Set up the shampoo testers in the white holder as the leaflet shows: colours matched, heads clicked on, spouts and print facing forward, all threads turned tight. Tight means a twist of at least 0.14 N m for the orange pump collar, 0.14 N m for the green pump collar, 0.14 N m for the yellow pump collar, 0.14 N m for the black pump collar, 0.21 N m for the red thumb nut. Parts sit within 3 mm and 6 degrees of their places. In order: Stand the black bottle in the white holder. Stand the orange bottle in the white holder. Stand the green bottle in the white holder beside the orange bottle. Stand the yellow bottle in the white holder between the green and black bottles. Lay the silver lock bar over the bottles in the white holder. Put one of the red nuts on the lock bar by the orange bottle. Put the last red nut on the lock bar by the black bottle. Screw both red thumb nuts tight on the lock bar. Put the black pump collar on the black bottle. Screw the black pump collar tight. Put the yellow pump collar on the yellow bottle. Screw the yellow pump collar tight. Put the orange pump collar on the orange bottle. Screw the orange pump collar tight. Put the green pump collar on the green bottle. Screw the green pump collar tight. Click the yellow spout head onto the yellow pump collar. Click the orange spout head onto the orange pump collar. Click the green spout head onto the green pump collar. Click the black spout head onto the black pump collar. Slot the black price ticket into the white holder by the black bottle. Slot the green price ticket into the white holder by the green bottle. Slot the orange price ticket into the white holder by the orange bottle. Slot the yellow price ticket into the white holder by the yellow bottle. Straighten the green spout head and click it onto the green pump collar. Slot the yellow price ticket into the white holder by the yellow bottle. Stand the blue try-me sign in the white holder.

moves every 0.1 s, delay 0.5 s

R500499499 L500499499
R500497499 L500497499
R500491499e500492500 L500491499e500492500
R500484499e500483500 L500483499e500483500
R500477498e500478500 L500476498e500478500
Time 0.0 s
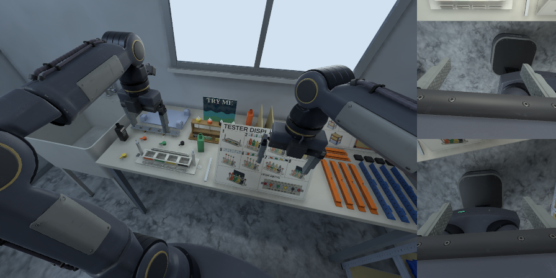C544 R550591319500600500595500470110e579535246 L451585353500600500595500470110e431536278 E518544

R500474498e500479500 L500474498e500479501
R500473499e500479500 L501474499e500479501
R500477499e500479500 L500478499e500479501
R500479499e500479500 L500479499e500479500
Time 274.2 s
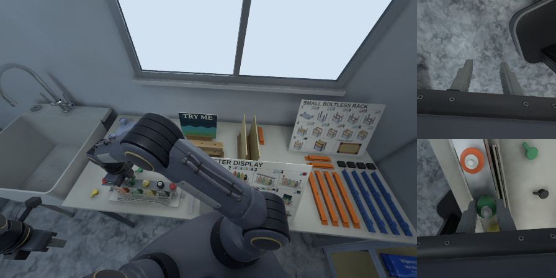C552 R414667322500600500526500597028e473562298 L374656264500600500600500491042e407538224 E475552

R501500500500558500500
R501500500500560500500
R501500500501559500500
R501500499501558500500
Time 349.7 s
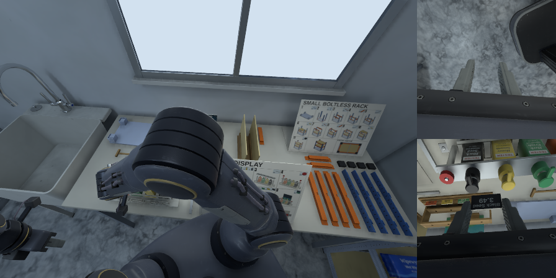C552 R440649314504589546400500509047e491541276 L374656264500600500600500491036e408537227 E475552

R517550507e472530488
R517540507e478526489
R514527505e485519491
R509514503
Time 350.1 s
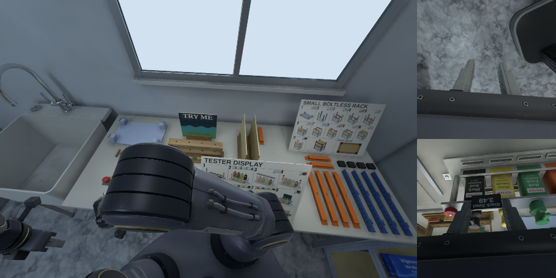C552 R440667306505589546400500509047e480550269 L374656264500600500600500491036e408537227 E475552

hold
hold
hold
R501500499
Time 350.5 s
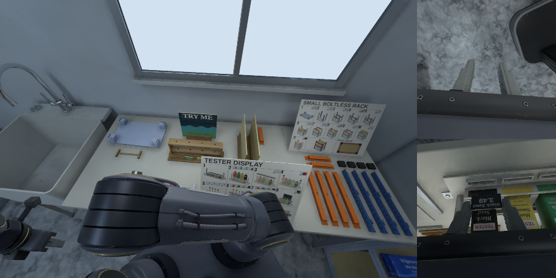C552 R446685309504589546400500509047e470561265 L374656264500600500600500491036e408537227 E475552

R500501498
R500503498
R501504498
R501505498
R501505499
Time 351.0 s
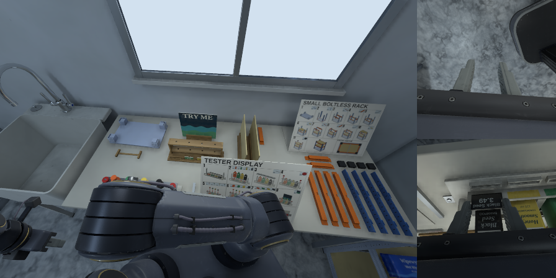C552 R446686309504589546400500509047e470562265 L374656264500600500600500491036e408537227 E475552

R501505499
R501505500
R501505500
R502505500
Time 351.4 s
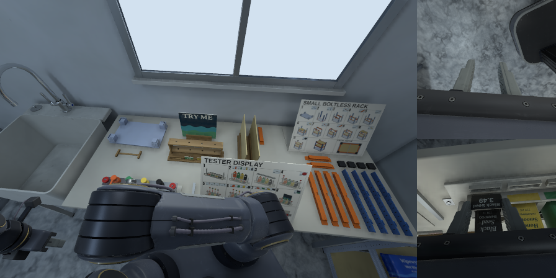C552 R446688309504589546400500509047e469563264 L374656264500600500600500491036e408537227 E475552

R501505499
R501504499
hold
hold
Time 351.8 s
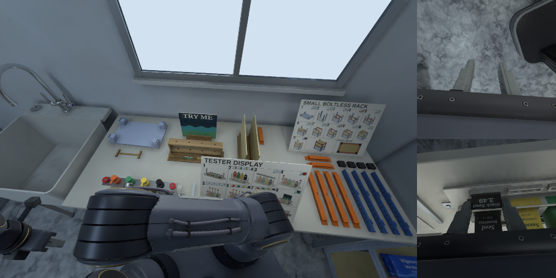C552 R446690309504589546400500509047e467565263 L374656264500600500600500491036e408537227 E475552

hold
R501500500500500500510
R501500500500500500508
hold
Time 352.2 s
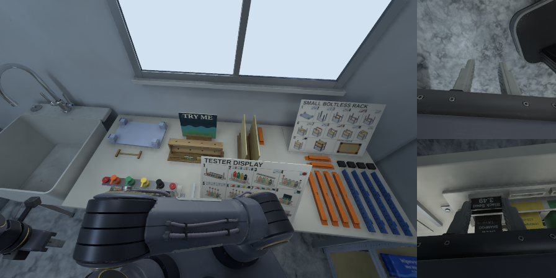C552 R446692309504589546400500509047e466567263 L374656264500600500600500491036e408537227 E475552

hold
hold
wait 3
R501493496
R501485493
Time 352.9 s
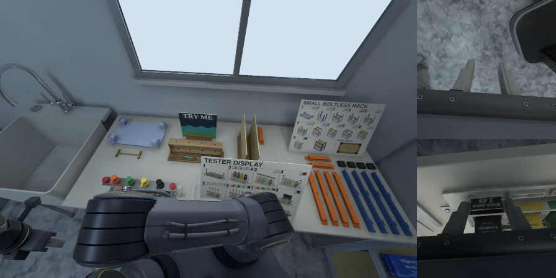C552 R446692309504589546400500509055e466567263 L374656264500600500600500491036e408537227 E475552

R501473493
R502464498
R504454506
R506449513
R506448516
R506448517e539470518
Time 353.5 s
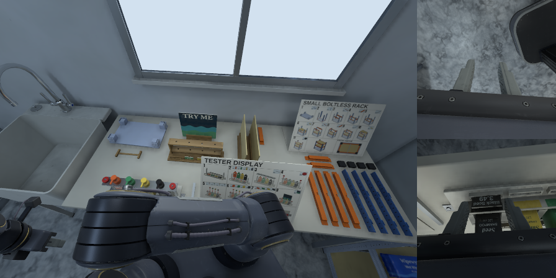C552 R446688307504589546400500509055e470562263 L374656264500600500600500491036e408537227 E475552

R506447518e540473516
R507448517e540477515
R506447517e540479515
R507447518e538483513
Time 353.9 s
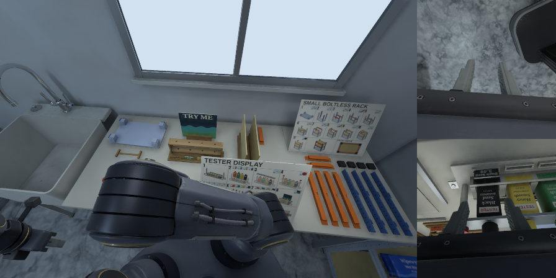C552 R447669310504589546400500509055e484547271 L374656264500600500600500491036e408537227 E475552

R509447519499504500500e536486511
R515452519498509500500 L503499501500501500520
R525461520496520501500 L510498507499507500500
R534473520494530502500 L518497516498515501500
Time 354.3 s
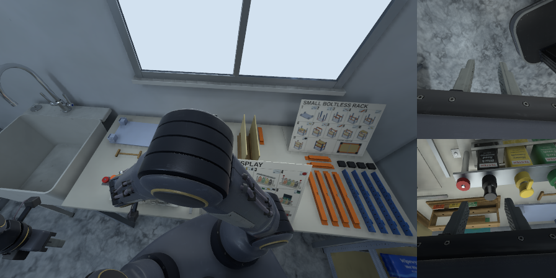C552 R449647317504589546400500508055e501536278 L374656264500600500600500491036e408537226 E475552

R538486519493536503500 L529496527497524501500
R537496516493538504500 L537494535495531502500
R536502513493539505500 L541494538495534502500
R535505511494538506500 L541494538496534503500
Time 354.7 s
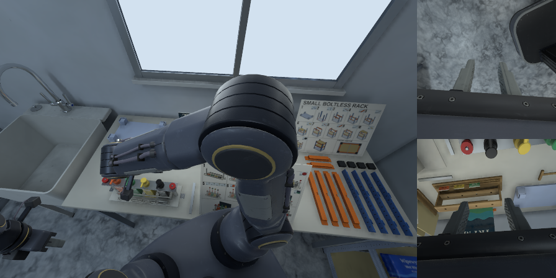C552 R454626325507590543401500517055e515531283 L375656265500600500599500490036e408537227 E475552

R536506511495538507500 L541495538496535503500
R535506511496537507500e513499505 L540496538497534504500
R533506512497537508500 L540497539497534504500
R532506512498537508500 L540497540498534504500
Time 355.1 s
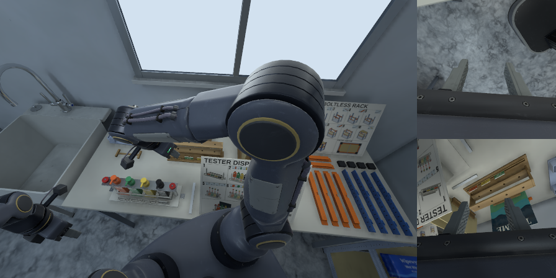C552 R470621333521595523428499569055e520531287 L389654279496600494586500449056e407537232 E475552

R534506513499538509500 L540498541498533504500e498511539
R535507514501537508500 L539499540499532505500e501512540
R540511516502537508500 L541499541500533505500
R545514516502534507500 L541500541501534505500
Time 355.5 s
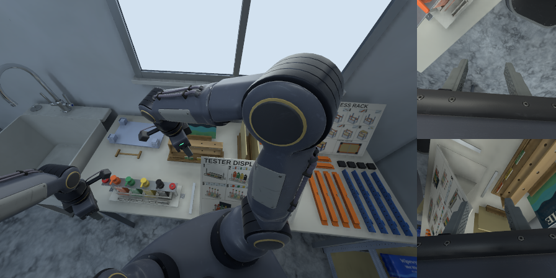C552 R482623338520598507468500595055e526530290 L403652293488599493556500417056e405539244 E475552

R548517516502527506500 L541502541501535505500
R548520514503519504500 L539505541502534505500
R548523512502510502500 L539510541502535505500
R548525510501504500500 L538516540503537504500
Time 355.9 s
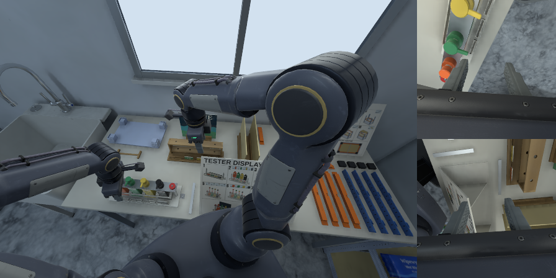C552 R496626344509600498523500597055e536530291 L419652310479598497511500401056e406544260 E475552

R548526510e494503515 L537523539504539504500
R545524509e492504518 L536527537505538504500
R537519507 L535529535505538503500
R528515504 L536532534506539502500
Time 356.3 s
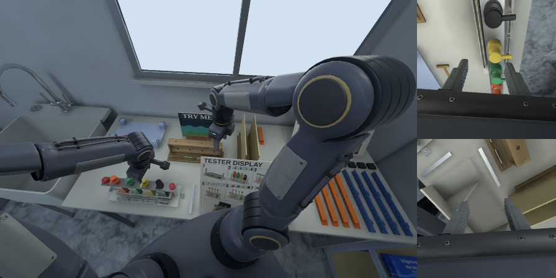C552 R516635351500600500556500583055e544531293 L436653328474596511461500408056e412550277 E475552

R513507502 L534532533506538501500
R504502499 L534531532506538501500e504533524
R500499499 L529525527506532500500
L521518519504523499500
